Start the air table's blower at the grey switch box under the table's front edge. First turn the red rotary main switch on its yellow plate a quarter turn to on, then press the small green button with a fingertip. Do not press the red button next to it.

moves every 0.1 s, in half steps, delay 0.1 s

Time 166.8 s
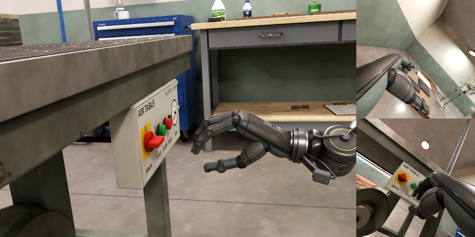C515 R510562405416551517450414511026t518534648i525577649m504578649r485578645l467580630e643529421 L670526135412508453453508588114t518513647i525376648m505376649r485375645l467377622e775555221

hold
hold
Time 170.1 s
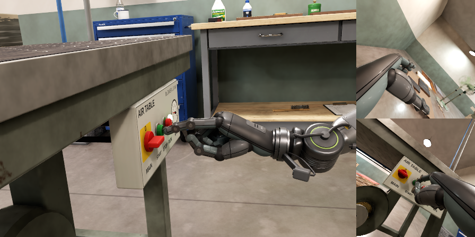C515 R503563408417552517449415511000t539593613i534629645m506548576r488545570l474545565e637527420 L670526135412508453453508588114t518513647i525376648m505376649r485375645l467377622e775555221

R535498492i500503498
R562496484i500504498
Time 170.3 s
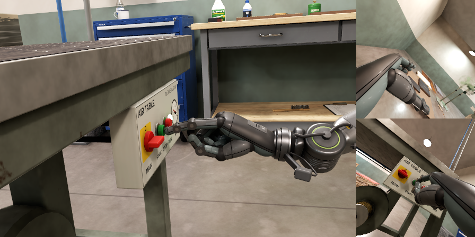C515 R505563407417552517449415511000t539593613i534630645m506548576r488545570l474545565e638527420 L670526135412508453453508588114t518513647i525376648m505376649r485375645l467377622e775555221

R589494478i500500499
R605488473i500499501
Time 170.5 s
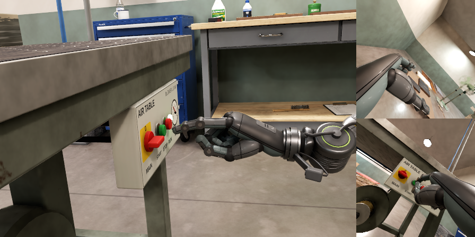C515 R510563406417553518448415511000t539593613i534633644m506548576r488545570l474545565e641527422 L670526135412508453453508588114t518513647i525376648m505376649r485375645l467377622e775555221

R608484467i500498501
R592482467
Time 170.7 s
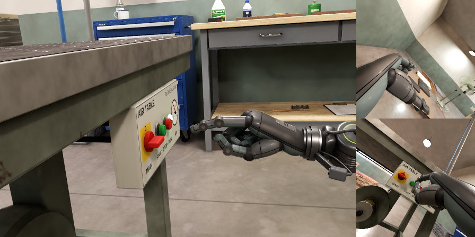C515 R519562404417553518448415511000t539593613i534632644m506548576r488545570l474545565e648527424 L670526135412508453453508588114t518513647i525376648m505376649r485375645l467377622e775555221

R572482474
R541486484
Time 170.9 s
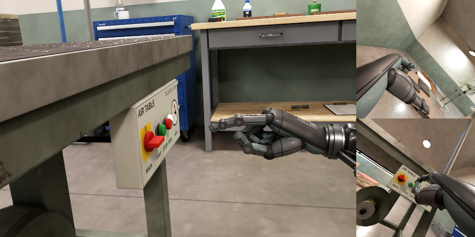C515 R527560401417553518448415511000t539593613i534631645m506548576r488545570l474545565e655527426 L670526135412508453453508588114t518513647i525376648m505376649r485375645l467377622e775555221

R520492493
hold
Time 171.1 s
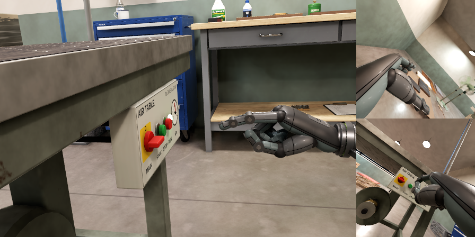C515 R530559399417553518448415511000t539593613i534631645m506548576r488545570l474545565e659527427 L670526135412508453453508588114t518513647i525376648m505376649r485375645l467377622e775555221

hold
hold
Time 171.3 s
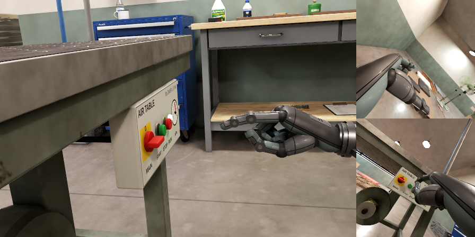C515 R531559399417553518448415511000t539593613i534631645m506548576r488545570l474545565e659527428 L670526135412508453453508588114t518513647i525376648m505376649r485375645l467377622e775555221

Rt500499502
Rt499484517i497499501m500498512r500499503l500499500
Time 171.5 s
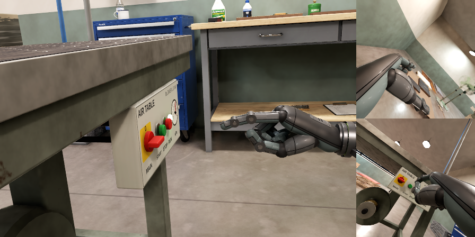C515 R531559399417553518448415511000t539593613i534631645m506548576r488545570l474545565e659527428 L670526135412508453453508588114t518513647i525376648m505376649r485375645l467377622e775555221

Rt494453534i494496502m500509544r500498529l502494512
Rt488420534i492494503m499543566r497527566l500503544
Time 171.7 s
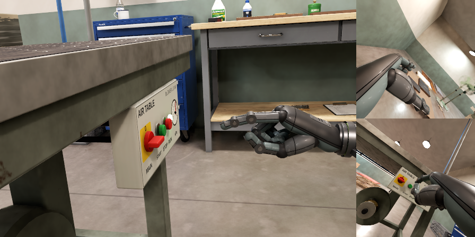C515 R531559399417553518448415511000t538584623i533630645m507546583r488543572l474544566e660527428 L670526135412508453453508588114t518513647i525376648m505376649r485375645l467377622e775555221

Rt484416518i494494503m496568556r494568569l495541562
Rt485443503i496497502m498565528r496579542l487578543
